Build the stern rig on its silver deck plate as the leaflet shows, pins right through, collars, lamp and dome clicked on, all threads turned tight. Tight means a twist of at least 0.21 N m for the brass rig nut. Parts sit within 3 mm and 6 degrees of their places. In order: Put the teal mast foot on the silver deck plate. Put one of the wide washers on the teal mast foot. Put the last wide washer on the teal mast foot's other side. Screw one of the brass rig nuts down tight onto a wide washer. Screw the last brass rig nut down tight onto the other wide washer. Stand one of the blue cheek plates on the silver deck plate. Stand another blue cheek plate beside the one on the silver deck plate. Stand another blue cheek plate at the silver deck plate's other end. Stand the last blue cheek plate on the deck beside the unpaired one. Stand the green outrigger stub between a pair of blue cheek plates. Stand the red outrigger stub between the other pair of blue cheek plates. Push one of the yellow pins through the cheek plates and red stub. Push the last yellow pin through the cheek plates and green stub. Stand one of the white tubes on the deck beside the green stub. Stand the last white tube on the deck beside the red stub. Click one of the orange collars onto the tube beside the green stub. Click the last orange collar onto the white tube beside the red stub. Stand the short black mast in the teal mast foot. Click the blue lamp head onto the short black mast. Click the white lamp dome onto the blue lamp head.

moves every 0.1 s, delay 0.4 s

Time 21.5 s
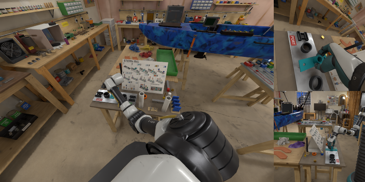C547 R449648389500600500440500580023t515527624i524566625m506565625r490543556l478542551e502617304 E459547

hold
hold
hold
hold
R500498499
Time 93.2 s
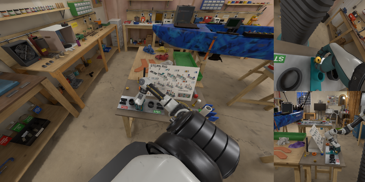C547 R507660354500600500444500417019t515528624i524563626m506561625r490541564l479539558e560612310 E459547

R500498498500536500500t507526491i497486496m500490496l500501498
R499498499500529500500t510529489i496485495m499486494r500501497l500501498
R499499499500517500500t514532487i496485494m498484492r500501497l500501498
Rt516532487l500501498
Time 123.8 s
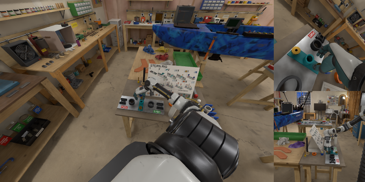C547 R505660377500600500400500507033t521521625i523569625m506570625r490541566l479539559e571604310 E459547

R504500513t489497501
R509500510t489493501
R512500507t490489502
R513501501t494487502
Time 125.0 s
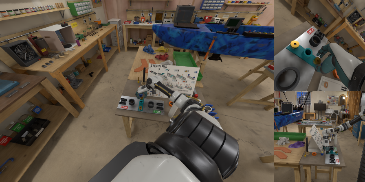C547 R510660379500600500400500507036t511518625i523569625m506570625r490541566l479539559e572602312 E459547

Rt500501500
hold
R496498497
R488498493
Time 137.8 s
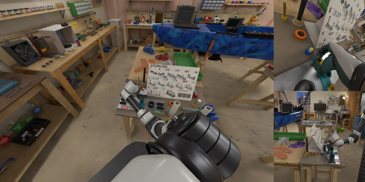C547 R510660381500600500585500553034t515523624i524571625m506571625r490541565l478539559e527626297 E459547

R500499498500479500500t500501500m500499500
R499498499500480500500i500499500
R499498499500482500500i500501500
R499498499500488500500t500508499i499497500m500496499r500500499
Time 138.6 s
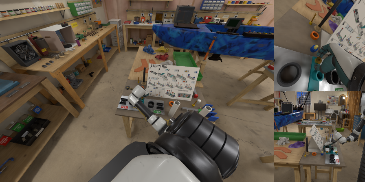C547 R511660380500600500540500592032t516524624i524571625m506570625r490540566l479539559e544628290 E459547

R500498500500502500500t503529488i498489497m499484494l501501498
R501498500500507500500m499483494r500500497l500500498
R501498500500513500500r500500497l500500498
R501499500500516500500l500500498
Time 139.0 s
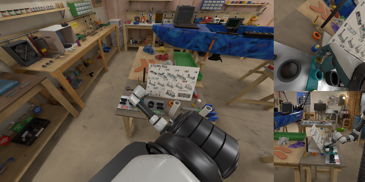C547 R511660379500600500536500593019t516531623i523563624m506566624r490540563l479539556e545628290 E459547

R501499500500517500500t505530487r500501497l500501498
R501499499500518499500
R501499499500517499500
R501499499500512499500t509530487m500483493r500501499l500501499
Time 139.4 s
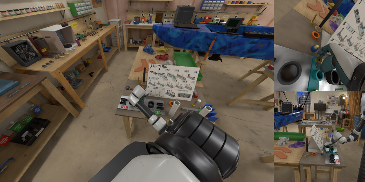C547 R511660380500600500543500590018t514531624i523562624m506566625r490540560l479540554e543628291 E459547

hold
R502498499500502500500
Rt512530487m499482492r499501499
hold
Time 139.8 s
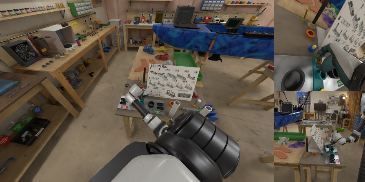C547 R511660380500600500562500578018t511532623i524562624m506566625r490541557l479541552e536628292 E459547

R502499499500504500500t513530487r500502499
R502499499500510500500
R502499499500511499500t514531486
R502499499500508499500
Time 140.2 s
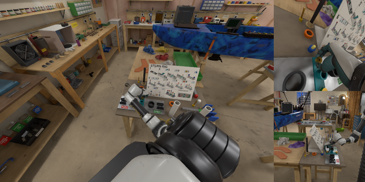C547 R511660380500600500565500576018t510531623i524561624m507566625r490542556l478542551e535628293 E459547

hold
Rt516531487
hold
R502498499500500500500t513524491i498493497m499486494
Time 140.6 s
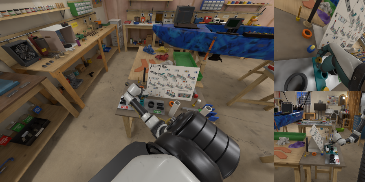C547 R511660380500600500571500570018t510531623i524561624m506566625r490543556l478542551e533628294 E459547

R502499499500495500500t504509498i499498499m500495498
R502499498500489499500t489496500i500502500m500501500
R502498497500485499500t489493501i501505501m501504501
R502498497500485500500t490493500i501507501m500506501
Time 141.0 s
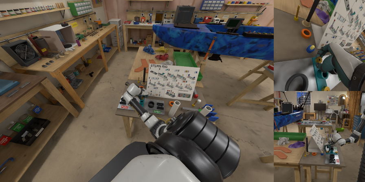C547 R511660380500600500573500569018t511531623i524561624m506566625r490543556l478542551e533628294 E459547

R502498498500486500500t495492499i500510501m500507500r500498504l501498502
R500497499500488500500t500493500m500502500l500498505
R499488499500492500500t503497501i499504501r500498507l500499504
R499479500t503499501r500500504l500499503
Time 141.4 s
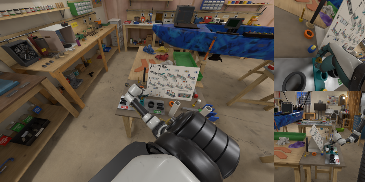C547 R511660380500600500561500579024t514527624i524563624m506568625r490543556l478542551e538628292 E459547

R498470506499497499500r500500502l500500502
R498466513498496499500t501501500r500500502
R499459524497493498500l500500502
R499454533496490498500
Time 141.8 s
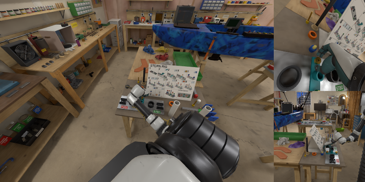C547 R511659380500600500549500587036t513521624i524572625m506572625r490541560l478540555e541628291 E459547

R500449539496488498500r500500502l501500502
R501450539495488498500
R501454534496489499500
R500462527497491501500r500499501l500500501
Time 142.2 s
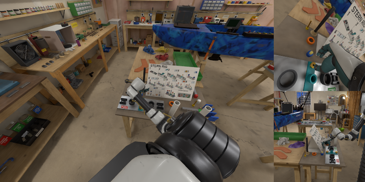C547 R511646385502600498544501590035t514522625i524571625m506571625r490541564l478540557e541624300 E459547

R500472519499494501500
R501480513500496501500
R500489505
R500494501
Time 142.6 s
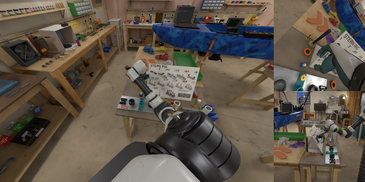C547 R511627400505600492529507596034t514522625i524571625m506571625r490541565l479540559e538612317 E459547

hold
hold
B498500497
B494499487
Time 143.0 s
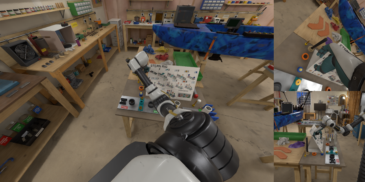C547 R511619406504599491522508597034t514522625i524571625m506571625r490540566l479539560e536607323 E459547

B487498472
B480498457
B473498445
B469498435
B465497429
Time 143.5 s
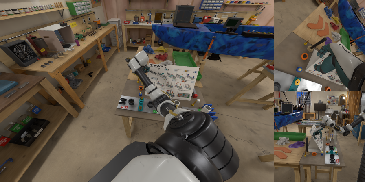C547 R512619406504599491522508597034t514522625i524571625m506571625r490540566l479539560e537607323 E459547

B464497426
B464498425
B466498427
B469498434
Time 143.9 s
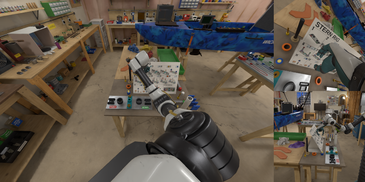C547 R512619406504599491523508597034t514522625i524571625m506571625r490540566l479539560e538607322 E459547

B472498442
R499499500500500499500 B478498453
B485499467
B492499482
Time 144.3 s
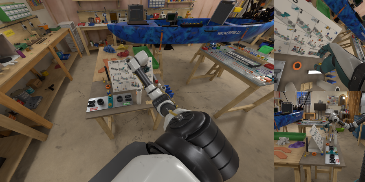C547 R511618406504599491522508597034t514522625i524571625m506571625r490540566l479539560e535607323 E459547

hold
hold
hold
hold
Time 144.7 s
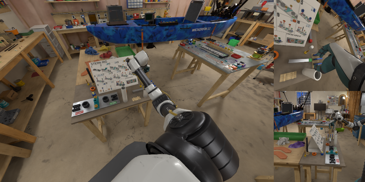C547 R511618407504600491522508597034t514522625i524571625m506571625r490540566l479539560e534607325 E459547

hold
hold
R504503505500495500500t501506500i500495500m500495500
R508511514499489500500
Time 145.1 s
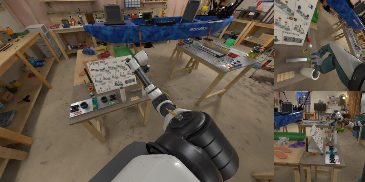C547 R512619406505599491522508597034t514522625i524571625m506571625r490540566l479539560e536607323 E459547

R515519523498483501500i500495500m500495500
R520524528499479502500t500504499m500498499
R526529530502476503500t501514496i499493498m500493497r500500498l500500498
R528531529504476505500t500507498i500496499m500496499r500500499l500500499
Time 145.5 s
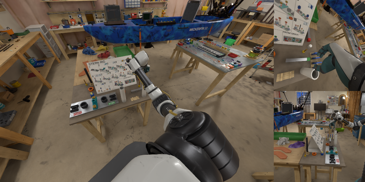C547 R512619407505599491520508598033t515523625i524571626m506570625r490540566l479539560e536606324 E459547

R526529524505478505500t501515495i499492497m499492497r500500498l500500498
R520525518506482505500t499493502i501503501m500503502r500500501l500500501
R513520510506487503500
R508514505505492502500i501505502
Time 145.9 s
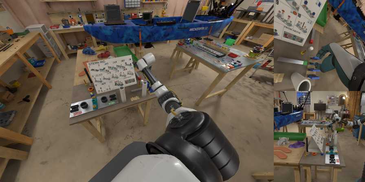C547 R520629418506599491493510599018t515531623i523565625m506564624r490540566l479539559e545602326 E459547

R503507501
hold
hold
hold
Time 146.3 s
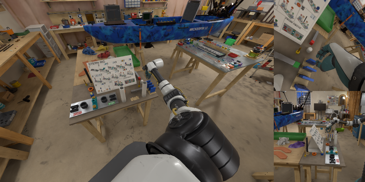C547 R528641427501600498467502594014t515534623i524563625m506563625r491540565l478539559e551599326 E459547

hold
hold
hold
R499497498
hold
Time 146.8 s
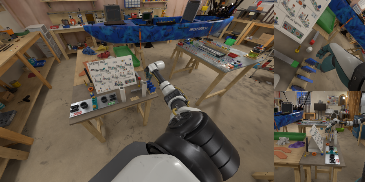C547 R529643428500600500464500593020t515530624i524565625m506564625r491540566l478539559e552599326 E459547

hold
R500498498
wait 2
R499507499
R499516500
R498520500
R499516500
R499513499
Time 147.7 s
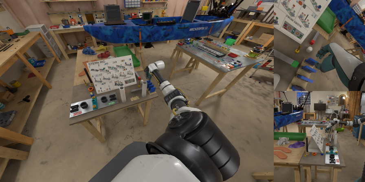C547 R529643428500600500464500593020t515530624i524565625m506564625r491540566l478539559e552599326 E459547

R499510498
R500505498
hold
R500498498
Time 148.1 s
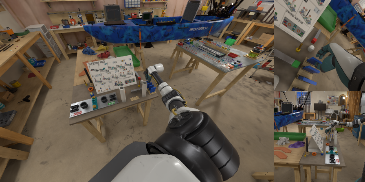C547 R528650428500600500464500593020t515530624i524565625m506564625r491540566l478539559e549600326 E459547

Rt500505500i500495500m500495500
hold
Ri500495500m500495500
Rt500504500i500494500m500495500
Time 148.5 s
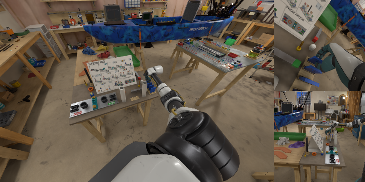C547 R528653428500600500464500593020t515530624i524565625m506564625r491540566l478539559e547601326 E459547

Ri500495500m500495500
Rt500503501i500494500m500494500
Rt500499500i500495500m500497500
Rt501506498i499497499m500498498
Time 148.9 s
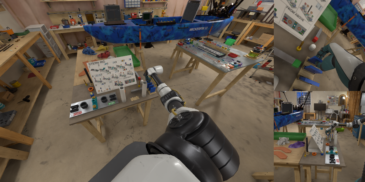C547 R528653428500600500464500593010t515534624i524559626m506559625r491540566l478539559e547601326 E459547

Rt502514495i498495498m499496497r500500497l501500498
Rt502520493i498494497m499494496
Rt502517494i498493497l501500497
Rt502517494i498491496m500492496r500500497
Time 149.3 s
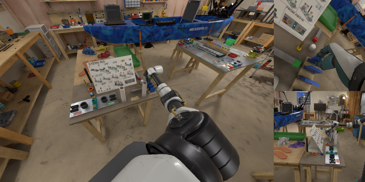C547 R528653428500600500464500593006t515534625i524554626m507555626r491540566l478539559e547601326 E459547

Rl500500498
Rr500500497l500500498
hold
Rr499500497l500501498
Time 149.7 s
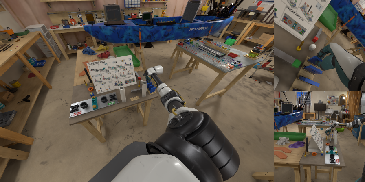C547 R528654428500600500464500593003t515537624i524555626m506555625r491540563l479539557e547601326 E459547

R500493498
R500484498r500501498l500501498
R497476499501499500500
R492472501502499499500
R481469502504499499500r499501499l500501498
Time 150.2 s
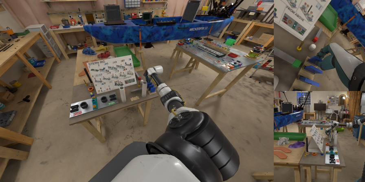C547 R528654428500600500464500593003t515537624i524555625m507555625r491540560l479540554e547601326 E459547

R469465502506498498500
R456465499507498496500
R445467494507499495500m499492497r500501499
R438474485507499495500
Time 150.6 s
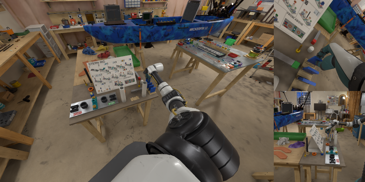C547 R527646429501600501464499593003t515537624i524555625m507555625r491541558l479541552e549600326 E459547

R436483478505500495500
R439495470503501496500
R441502466501502497500
R444509461
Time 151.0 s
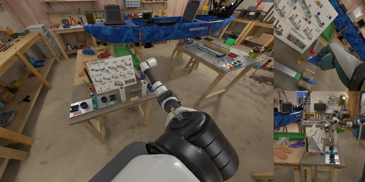C547 R511633429505599510462493592003t515537624i524555625m507555625r490542557l478542551e540602326 E459547

R447512459498501498500
R449515456497501498500
R451516454496501499500
R454516453496501500500
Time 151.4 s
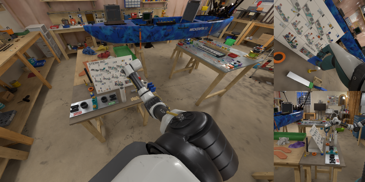C547 R487630419511598515462490592003t515537624i524555625m507555626r490542556l478542551e522610320 E459547

R455515453496500501500
R460513456496500501500
R467510462497500501500
R475509470497500501500
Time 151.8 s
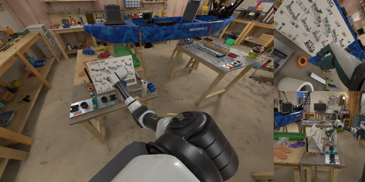C547 R466636402513598512463494593003t515537624i524555625m507555626r490542556l478542551e506616308 E459547

R482507479
R489503487
R495500494499499500500
hold
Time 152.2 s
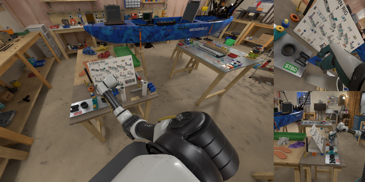C547 R450642385512599507464498593003t515537624i524555625m507555626r490542556l478542551e494618295 E459547

hold
hold
hold
R500500498502501500500
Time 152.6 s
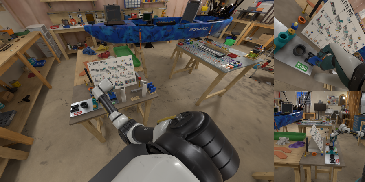C547 R444645379512599505463500593003t515537624i524555625m507555626r490542556l478542551e491618291 E459547

R500502498504501499500
R500503498504501499500
R500502499503501499500
R500501499502501499500
Ri499492497m499492496r500501499
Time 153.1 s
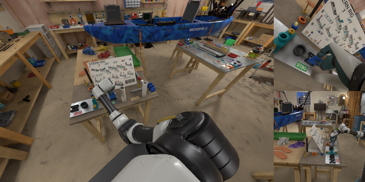C547 R445645379512599505463500593003t515537624i524555625m507555626r490542556l478542551e491618291 E459547

hold
hold
hold
hold
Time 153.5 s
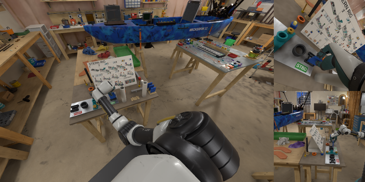C547 R445646379513599509465496593003t515537624i524555625m507555626r490542556l478542551e491619289 E459547

R500499499
R499502499500500499500
R499504499
R498502498500500500500
R497501498500500502500
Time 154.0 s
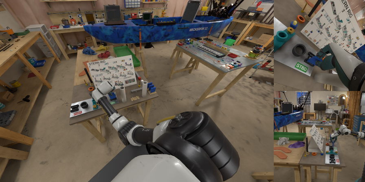C547 R445647379514599509465496594003t515537624i525554625m506555626r490543556l478542551e491619289 E459547

R500501498499500505500
R504502500498500507500
R506504501497500508500
R506506502497500507500
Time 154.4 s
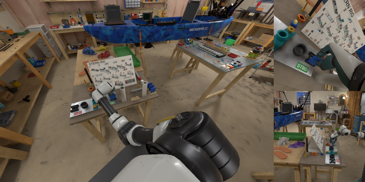C547 R444648379514599509465496594003t515537624i525554625m506555626r490543556l478542551e491619289 E459547

R504506500498500504500
R502504499
hold
hold
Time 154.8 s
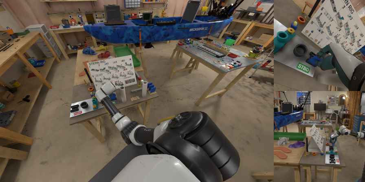C547 R445650379505600506465496594003t515537624i525554625m506555625r490543556l478542551e494621289 E459547

hold
R500500499
hold
hold
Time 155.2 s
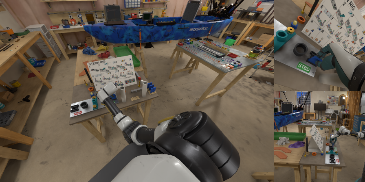C547 R446652380502600505465496594003t515537624i525554625m506555625r490543556l478542551e496622290 E459547

hold
Rt501509497i499496499m500496498
Rt501500500i500499500m500499500
Rt500498500i500502500m500502500
Rt500496500i500504500m500504500
Rt500496500i500505500m500505500
Ri500504500
Rt500499500i500504500m500503500r500498504l500499504
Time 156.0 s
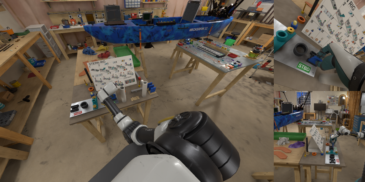C547 R446652380502600505465496594004t515536624i525555626m507555626r490543556l478542551e496622290 E459547

Ri499502500r500499503l500499503
R499493498r500498507l501498506
R499484498r500499504l500499503
R501476502t500498500i500503500m500503500
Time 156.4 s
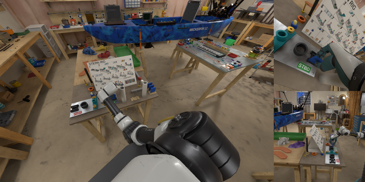C547 R446653380502600504465497594013t515532624i525559626m507560626r490543556l478542551e496622290 E459547

R506474508500500501500r500500502l500500502
R514474518t500498500r500500502
R524475527500500502500r500500502
R533476534500500503500r500500502l501500502
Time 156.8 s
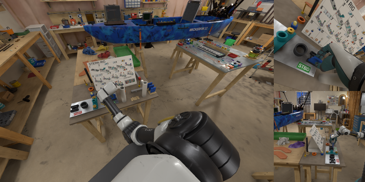C547 R446650380502600505465497594015t515532624i524562626m507562626r490541562l478540556e496621290 E459547

R541480536499500503500r500500502
R548484536498500503500
R552490532498499502500
R555497527498498502500
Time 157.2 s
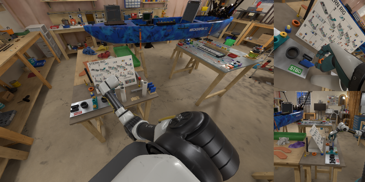C547 R451640387501600505465496594020t515530624i524564626m507565626r490540564l478540558e499619298 E459547

R558502524498498502500
R559506520498499501500
R559508517498499500500
R558509515
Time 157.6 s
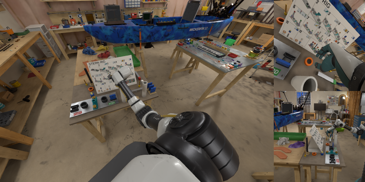C547 R469635401497600502465497594020t515530624i524564626m507565626r490540566l479540559e515616311 E459547

R559509514499500499500
R559508512500500498500
R556505512
R551504510501501498500
